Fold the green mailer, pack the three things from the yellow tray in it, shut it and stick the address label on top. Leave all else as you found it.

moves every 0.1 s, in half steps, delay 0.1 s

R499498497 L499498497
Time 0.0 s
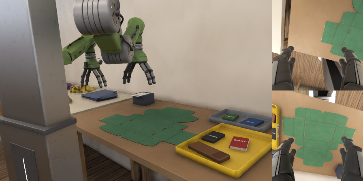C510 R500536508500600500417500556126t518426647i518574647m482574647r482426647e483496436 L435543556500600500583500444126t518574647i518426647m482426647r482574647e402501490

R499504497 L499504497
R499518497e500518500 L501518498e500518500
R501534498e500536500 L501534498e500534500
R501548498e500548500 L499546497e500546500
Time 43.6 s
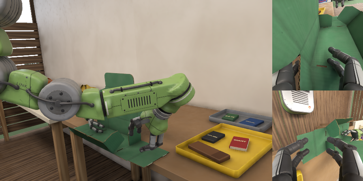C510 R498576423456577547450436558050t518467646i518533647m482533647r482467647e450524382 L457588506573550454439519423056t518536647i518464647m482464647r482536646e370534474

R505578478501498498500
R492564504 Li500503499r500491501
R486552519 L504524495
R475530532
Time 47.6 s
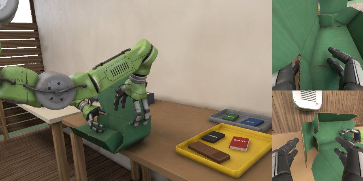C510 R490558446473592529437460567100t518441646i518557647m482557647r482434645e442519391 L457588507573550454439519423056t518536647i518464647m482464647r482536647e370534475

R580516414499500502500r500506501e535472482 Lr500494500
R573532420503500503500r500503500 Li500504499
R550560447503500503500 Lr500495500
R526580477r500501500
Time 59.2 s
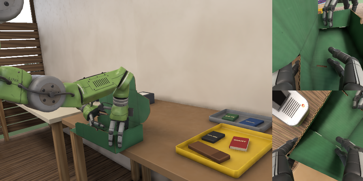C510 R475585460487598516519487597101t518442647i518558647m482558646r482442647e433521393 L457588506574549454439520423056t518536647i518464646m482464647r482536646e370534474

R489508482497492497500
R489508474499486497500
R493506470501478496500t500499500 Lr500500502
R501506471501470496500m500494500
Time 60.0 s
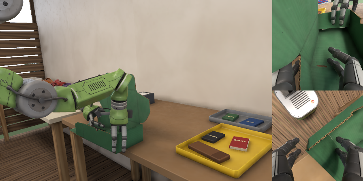C510 R475586451488598515484484597100t518442646i518558647m482559646r482442647e429523387 L457588506574549454439520423056t518536647i518464647m482464647r482536647e370534474

R527500500504462495500 Lr500500501
R520500502503474497500
R512498502501490498500m500493501 Li500504499
hold
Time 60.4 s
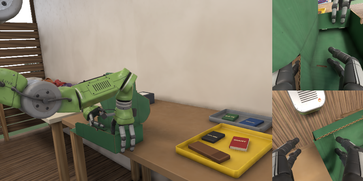C510 R479586451487598515462482591100t518442646i518558647m482558646r482442647e432524389 L457588506574549454439520423056t518536647i518464647m482464647r482536647e370534474

R502502501
Rt500502500i500499500m500495501r500502500
R511504504499488497500t500505500i500495500m500498500r500505500
R521506507499470496500m500499500
R527506508500462494500i500495500r500505500
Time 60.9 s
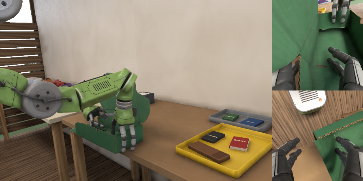C510 R480586451488598514458482589096t518444646i518557647m482558646r482444647e432524389 L457588506574549454439520423057t518536647i518464646m482464647r482536647e370534474

R526508510501462492500t500502500i500495500r500505500
R520508509499468491500i500499500r500505500
R515508507498474493500t500502500i500499500r500505500
R509510505499486496500t500502500r500505500
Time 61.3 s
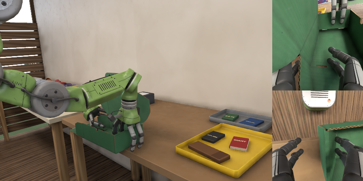C510 R485587452489599511435485574091t518448646i518555646m482558646r482450647e436525393 L457588506574549454439520423056t518536647i518464646m482464647r482536647e370534474

R505512504t500502500i500498500r500505500
R502512501499500497500t500502500r500505500
R502512501t500502500i500498501r500505500
R499510502t500502500r500505500
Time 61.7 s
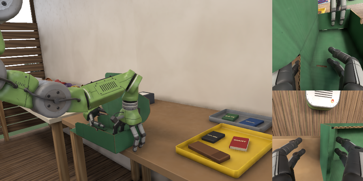C510 R486588452490599510430486570091t518450646i518557646m482558646r482456647e437525393 L457588506574549454439520423056t518536647i518464646m482464647r482536647e370534474

R499506504497500497500r500505500 Li500504500
Rt500502500i500498500r500505500
R499502504497500497500r500505500
R499504504t500498500r500505500
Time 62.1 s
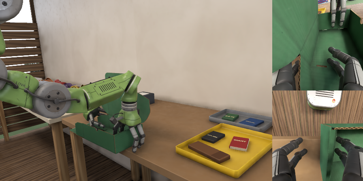C510 R486589453492599508430488570089t518452646i518558646m482558646r482462647e436526394 L457588506574549454439520423057t518536647i518464647m482464647r482536647e370534474

Rt500496500i500499501r500505500 Lr500501501
R499504504496500499500r500505500
R499504504497500497500i500498501r500505500
Ri500499500r500505500
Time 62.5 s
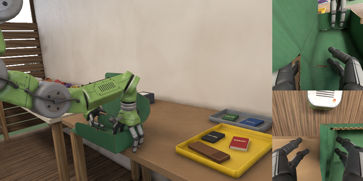C510 R485590453493600507430490570093t518450646i518558646m482558646r482467647e436526394 L457588506574549454439520423056t518536647i518464647m482464647r482536646e370534474

R499502504499500497500r500505500 Li500504500
R499502504r500505500 Lr500500501
R499504504497500497500r500505500
Rr500505500
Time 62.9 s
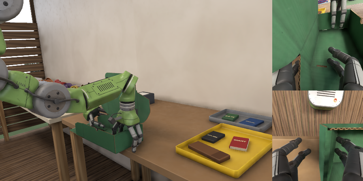C510 R485590453494600506430492570093t518449646i518558646m482558646r482473647e436526394 L457588506574549454439520423056t518536647i518464647m482464647r482536646e370534474

R499504504496500499500r500505500
R499504504r500505500
R499504504499500497500r500505500
R499504504499500497500r500505500
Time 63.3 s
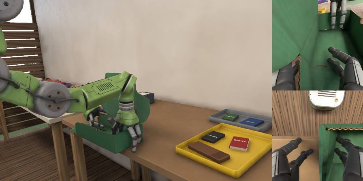C510 R484590454495600504429494571093t518449646i518558646m482558646r482479647e436526395 L457588506574549454439520423056t518536647i518464647m482464647r482536646e370534474

R499504504497500497500r500505500
R499504504r500505500 Li500504499r500500502
Rr500505500
R499504504498500499500r500505500
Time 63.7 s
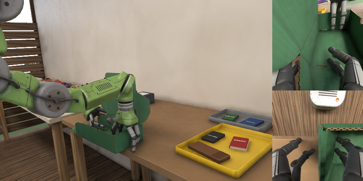C510 R484591454497600503429496571093t518449646i518558646m482558646r482485647e435526395 L457588506574549454439520423056t518536647i518464647m482464647r482536646e370534474

Rr500505500
R499504504r500505500
Rr500505500
R499502502r500505500
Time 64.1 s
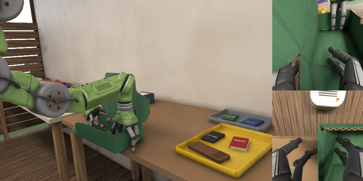C510 R484591455497600502429497571093t518449646i518558646m482558646r482491647e435526395 L457588506574549454439520423056t518536647i518464646m482464647r482536647e370534474

Rt500510500i500488501m500489501r500508496
Rt500512500i500486501m500487501r500509494
Rt500511500i500485501m500485501r500511494 Lr500500501
Rt500510499i500485500m500486500r500515494
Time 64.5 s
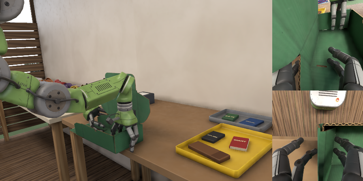C510 R483591455498600502430497571079t518457646i518552647m482551647r482493646e435526395 L457588506574549454439520423056t518536647i518464646m482464647r482536647e370533474

Rt500510499i500485499m500485499r500518494
R499502504t500509499i500486499m500487499r500519493 Li500504500
R499508504t500506499i500489499m500490499r500519491
R499514504t500504500i500491499m500492499r500520490
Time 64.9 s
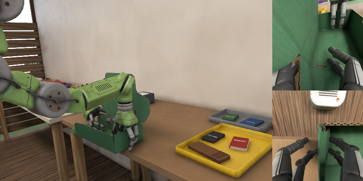C510 R484592454498600502430497571053t518469645i518538646m482537647r482496647e435526395 L457588506574550454439520423056t518536647i518464646m482464647r482536646e370533474

R497518503t500503500i500490499m500490499r500521489
R497522503t500503499i500488498m500489498r500522488
R497526503t500503499i500487498m500488498r500523487
R497526503t500503499i500486498m500487498r500524487
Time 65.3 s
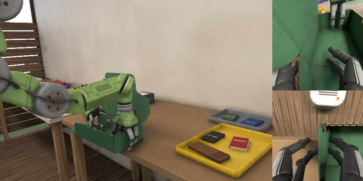C510 R484592454498600503430497571047t518474645i518537646m482536646r482497646e435526395 L457588506574549455439520423057t518536647i518463647m482464647r482535646e370533475

Rt500503499i500485498m500485498r500525486
Rt500503499i500483497m500484497r500526485
Rt500503499i500482497m500483497r500527484 Li500506499r500502502
Rt500503499i500481497m500482496r500528483
Ri500480497m500480497r500530483
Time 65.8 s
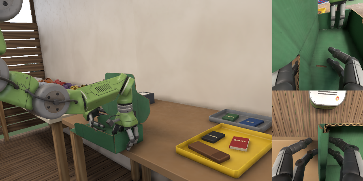C510 R484592455498600504430496571041t518479643i518536645m482535646r482496645e435527395 L457588506574549455439520423058t518536647i518463647m482464647r482535646e370534474

Rt500503499i500479496m500479496r500531481 Li500507499r500503501
Ri500478496m500478496r500532481
Rt500503499i500477495m500478495r500533479
R499526504t500503499i500477495m500478495r500533479
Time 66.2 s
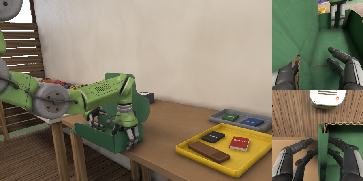C510 R484593455498600504430496571035t518482642i518533645m482533645r482497645e435527395 L457588506574549455439520423057t518536647i518463647m482464647r482535647e370534475

R499526504i500479495m500480495r500534478 Li500507499r500503501
R497526503t500502499i500481495m500482495
R496526505t500502500i500484496m500485496r500532479 Li500508499r500504502
Rt500503499m500486496r500531478
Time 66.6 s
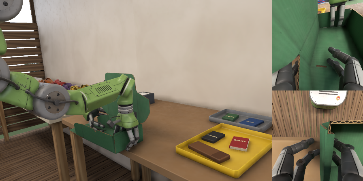C510 R485594454499600503430497572021t518485641i518521643m482521643r482502643e435527395 L457588506574549455439520423057t518536647i518463646m482464647r482535646e370534475

Rt500503499i500485496m500485496r500532477
Rt500503499i500483495m500484495r500533476 Lr500504502
Ri500482494m500483494r500534475
Lr500505502
hold
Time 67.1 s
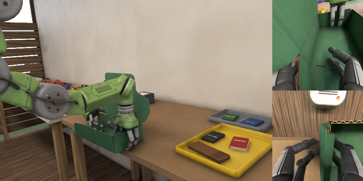C510 R484594454498600503431496572016t518489640i518521643m482520643r482501643e435527395 L457588506574549455439521423057t518536647i518464647m482464647r482536647e370534475

Rm500483494
hold
hold
Li500508500
Lr500506502
hold
Li500508499
Li500508499
hold
hold
hold
hold
Li500508498r500506501
hold
hold
hold
Lr500506502
hold
Li500508499
hold
hold
Lr500507502
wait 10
Li500508500
hold
hold
hold
Li500507499r500507502
hold
hold
hold
hold
hold
Li500507498
hold
hold
hold
Li500507499
hold
hold
hold
hold
hold
hold
Lr500508501
hold
hold
Lr500508502
hold
hold
hold
hold
hold
hold
Li500506500
hold
hold
hold
hold
hold
hold
R494518505t500483507i500511505m500511505r500483505
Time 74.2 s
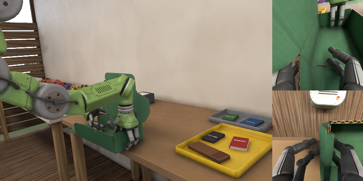C510 R484594454498600503431496572016t518489640i518521643m482520643r482501643e435527395 L457588507574549455439521423056t518536647i518464647m482464647r482536646e370534475

R494512505t500490507i500500505m500501505r500471504
R494510505i500500505r500468503 Li500506499
R497508501m500502504r500483501 Lr500508502
Ri500504504m500505503r500499500
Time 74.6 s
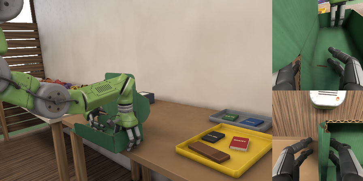C510 R484593455498600503430496571023t518479647i518518646m482517646r482475647e435527395 L457588507574549455440520423056t518536647i518465647m482464647r482537647e370534475

R501510498i500505503m500506503r500505500
R500510500i500506503r500505500
R498504499m500506502
R498480499i500506502m500507502
